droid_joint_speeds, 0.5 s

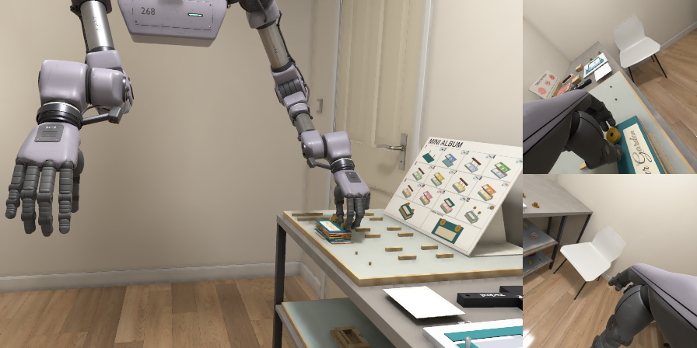R joints 21 -12 73 -14 -58 4, 606 -172 992, 0 0 -100, 100 0 0, 96, tips 15 -12 123, 26 105 124, 5 106 125, -16 106 122, -40 102 103. L joints -34 29 96 16 -25 17, 268 442 866, -1 -1 -100, -100 -9 1, 31, tips 15 -24 124, 22 -70 125, 5 -70 125, -11 -41 65, -27 -38 59. Torso joints 749. Base. Camera 1258 -31 1154, -96 23 -15, 23 97 3

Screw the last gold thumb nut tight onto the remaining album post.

[0.00, 0.00, 0.00, 0.00, 0.00, 0.00, 0.00, 0.000, 0.000, 0.000, 0.000, 0.000, 0.000, 0.000, 0.000, 0.000, 0.000, 0.000, 0.000, 0.000, 0.000, 0.000, 0.27, -0.46, -0.11, -1.25, -1.00, 2.05, 0.68, 0.000, 0.000, 0.000, 0.000, 0.000, 0.000, 0.000, 0.000, 0.000, 0.000, 0.000, 0.002, 0.000, 0.000, 0.000, 0.000, 0.000, 0.000, 0.000]
